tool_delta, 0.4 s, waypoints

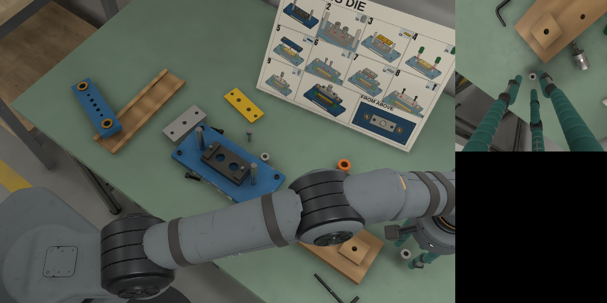R 342 904 258, 0 100 0, -79 0 61, 43. Camera 970, -4 88 48, 100 4 0

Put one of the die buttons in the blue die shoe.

R496502537500500500500
